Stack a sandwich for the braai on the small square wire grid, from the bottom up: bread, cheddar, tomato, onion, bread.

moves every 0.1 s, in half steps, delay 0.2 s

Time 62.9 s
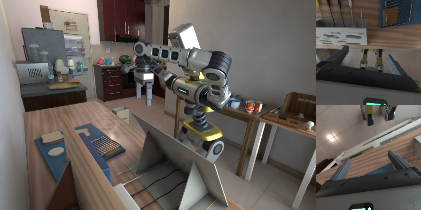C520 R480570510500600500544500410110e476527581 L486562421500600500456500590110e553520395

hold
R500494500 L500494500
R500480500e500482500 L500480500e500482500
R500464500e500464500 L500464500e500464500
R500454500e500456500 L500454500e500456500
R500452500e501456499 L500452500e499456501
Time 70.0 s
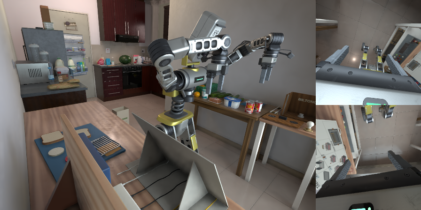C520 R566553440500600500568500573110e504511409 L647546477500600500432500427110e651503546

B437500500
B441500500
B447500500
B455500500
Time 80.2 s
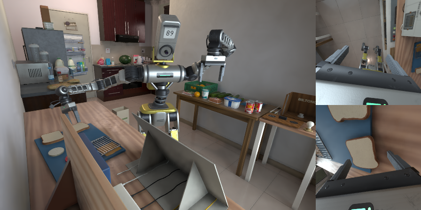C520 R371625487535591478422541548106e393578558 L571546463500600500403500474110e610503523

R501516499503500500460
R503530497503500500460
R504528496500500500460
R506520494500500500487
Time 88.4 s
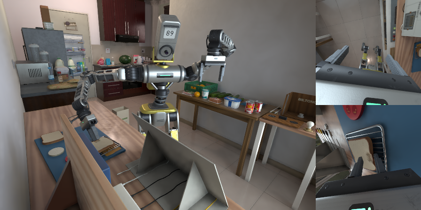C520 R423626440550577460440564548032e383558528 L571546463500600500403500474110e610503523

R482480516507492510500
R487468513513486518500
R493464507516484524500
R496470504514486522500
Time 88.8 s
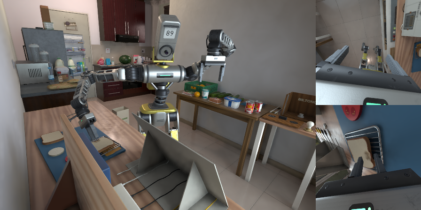C520 R420623442549579463437561548032e383558531 L571546464500600500403500474110e610503523

R499482501510492513500
R500494500504498504500
hold
hold
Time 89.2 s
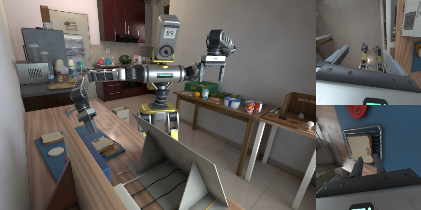C520 R419617443539589476425546546032e383555526 L571546463500600500403500474110e610503523

R514502491501482504540
R528504483504464510540
R539506474506450517540
R543508470506442520535
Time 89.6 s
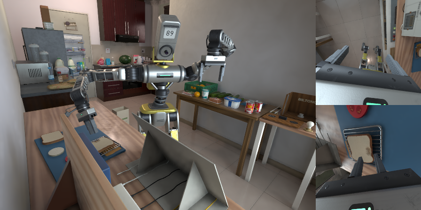C520 R420617443539589478422545543038e383555524 L571546464500600500403500474110e610503523

R545508468505436521500
R546506467502436521500
R545506465499436521500e544480415
R543508464496436521500e547478420
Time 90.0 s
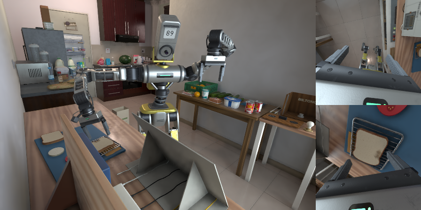C520 R429619436531595498405532507104e387551504 L571546463500600500403500474110e610503523

R543506461492438520500
R545506460490438519500
R545506460489436517500
R542510460487440516500
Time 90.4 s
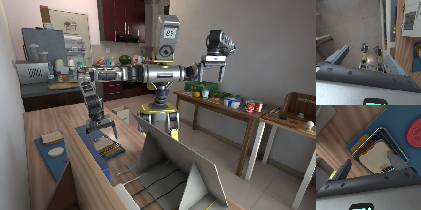C520 R439620428515599506410516460104e397547486 L571546463500600500403500474110e610503523

R532530470489456511500
R520548483492472506500
R507546493
R503532497
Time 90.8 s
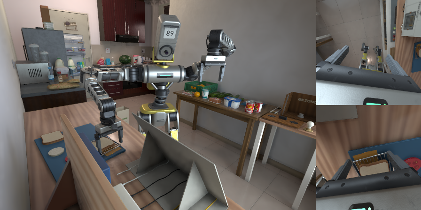C520 R448624420501600502434502425104e407546475 L571546463500600500403500474110e610503523

R500514500500500500500
R499504501
hold
hold
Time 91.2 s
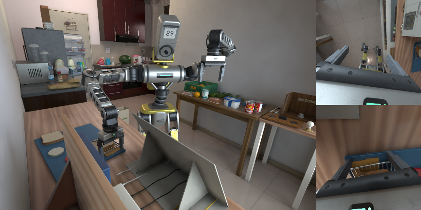C520 R449631419500600500438500422104e409549473 L571546463500600500403500474110e610503523

R489500509
R478500517
R468500524
R462500530
R461500532
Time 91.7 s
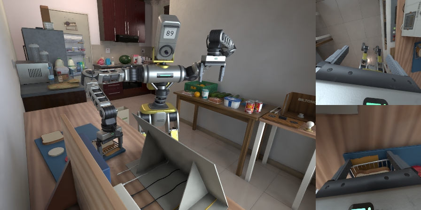C520 R446631421500600500438500422104e407549475 L571546463500600500403500474110e610503523

R461500532e471496533
R461500532e471496536
R462500530e472500537
R468500524e478500531
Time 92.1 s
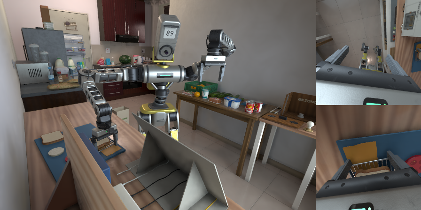C520 R439631427500600500438500422104e400549482 L571546463500600500403500474110e610503523

R476500519
R486500511
hold
hold
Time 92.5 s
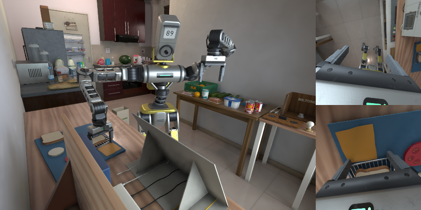C520 R431631433500600500438500422104e395549489 L571546463500600500403500474110e610503523

hold
R504480496
R510460493
R525448491500502500500
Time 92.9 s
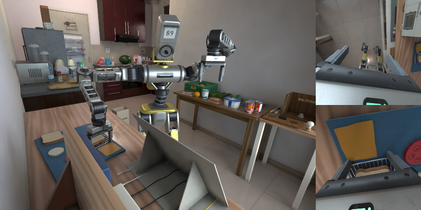C520 R431631434500600500438500422104e394549490 L571546463500600500403500474110e610503523

R539448488500504500500
R544460487500504500500
R538474490500504500500
R525492494
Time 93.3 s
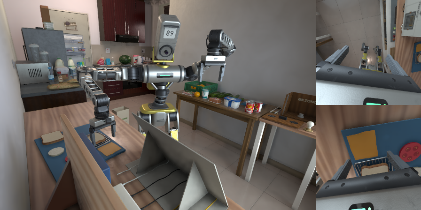C520 R437620431500600500436500423104e395547488 L571546463500600500403500474110e610503523

R514504497
R506508497
hold
R500502500
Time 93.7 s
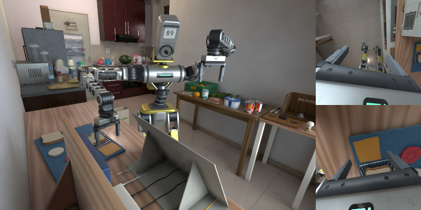C520 R442618430500600500435500424104e398545485 L571546463500600500403500474110e610503523

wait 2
R500524503
R501546504
R500554503500502500500
R499550501
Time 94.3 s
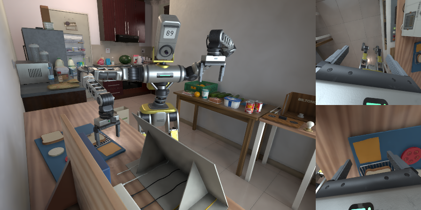C520 R442621430500600500435500424104e398546484 L571546464500600500403500474110e610503523

R500536500
R500522500
R500510500
R500504500
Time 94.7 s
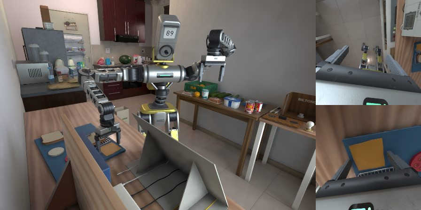C520 R442631431500600500435500424104e400549482 L571546463500600500403500474110e610503523

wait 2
R500502500500500500486
R501500501
R507498501500502500500
R516498504500504500500
R524500507500506500500
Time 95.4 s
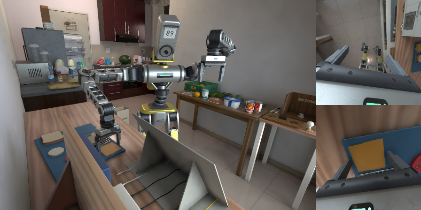C520 R442632431500600500435500424104e400549482 L571546463500600500403500474110e610503523

R530500510500508500500
R526498508500508500500e508494491
R518498507500506500500e507492493
R510500504
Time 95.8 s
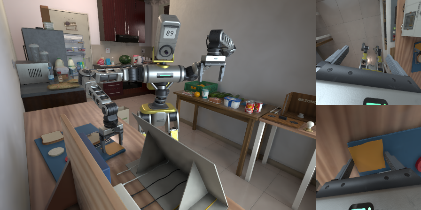C520 R447632432500600500431500427090e401549481 L571546463500600500403500474110e610503523

hold
R500500500
hold
R500500500500500500511
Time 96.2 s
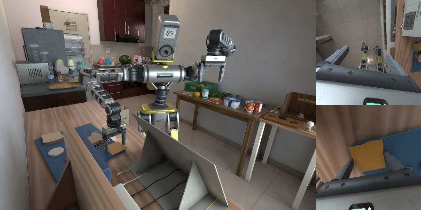C520 R449632433500600500429500429090e402548480 L571546463500600500403500474110e610503523

hold
hold
hold
R500498500499500501500
R500494500489500511500
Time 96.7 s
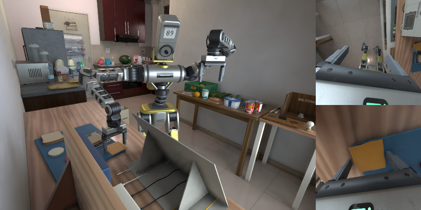C520 R449632433500600500429500429101e402548480 L571546463500600500403500474110e610503523

R504488504479500521500
R519480518469500531500
R531474531464500537500
R534474534465500533500
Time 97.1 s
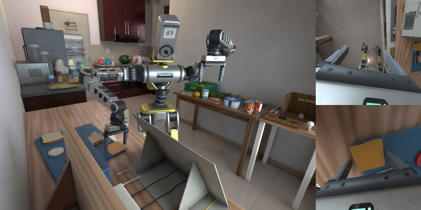C520 R450630434488599489430484430101e402547479 L571546463500600500403500474110e610503523

R529478528471500524500
R516488515483500514500
hold
hold
